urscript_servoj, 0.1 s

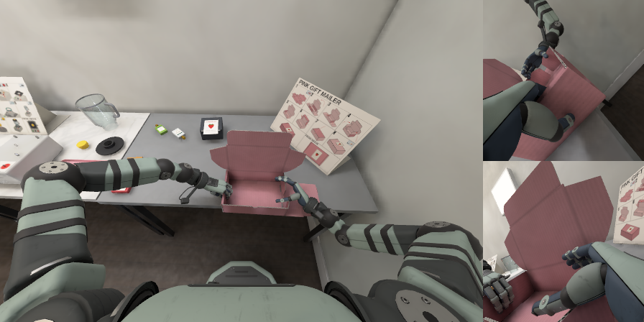R joints 58 61 55 102 -58 -18 -44, 428 -145 882, 9 99 -13, 95 -5 29, 76, tips 15 -4 105, 17 85 105, 3 85 106, -9 86 102. L joints 92 43 57 102 17 -22 -119, 424 75 829, -1 -21 -98, 6 98 -21, 4, tips 14 -37 100, 17 -53 104, 4 -54 104, -11 -54 101. Torso joints 728. Base. Head 0 52. Camera 126 1 1454, 61 0 -79, 0 -100 0
servoj([1.0106, 1.0582, 0.9603, 1.7719, -1.0050, -0.3221, -0.7601]) # right
rq_move(14) # right
set_thumb([0.015, -0.004, 0.105]) # right
set_index([0.017, 0.085, 0.105]) # right
set_middle([0.003, 0.085, 0.106]) # right
set_ring([-0.009, 0.086, 0.102]) # right
servoj([1.6098, 0.7547, 0.9876, 1.7882, 0.2893, -0.3922, -2.0800]) # left
rq_move(242) # left
set_thumb([0.014, -0.037, 0.100]) # left
set_index([0.017, -0.053, 0.104]) # left
set_middle([0.004, -0.054, 0.104]) # left
set_ring([-0.011, -0.054, 0.101]) # left
set_torso([0.728])
set_base([0.000, 0.000, 0.0000])
set_head([-0.0003, 0.9081])

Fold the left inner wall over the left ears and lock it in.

servoj([0.9918, 1.0440, 0.9667, 1.7492, -1.0190, -0.3254, -0.7415]) # right
rq_move(11) # right
set_thumb([0.012, -0.005, 0.104]) # right
set_index([0.017, 0.084, 0.105]) # right
set_middle([0.003, 0.085, 0.105]) # right
set_ring([-0.011, 0.085, 0.102]) # right
servoj([1.5976, 0.7270, 0.9769, 1.7667, 0.2963, -0.3772, -2.0800]) # left
rq_move(255) # left
set_thumb([0.015, -0.045, 0.097]) # left
set_index([0.017, -0.047, 0.103]) # left
set_middle([0.004, -0.051, 0.103]) # left
set_ring([-0.010, -0.053, 0.101]) # left
set_torso([0.727])
set_base([0.000, 0.000, -0.0002])
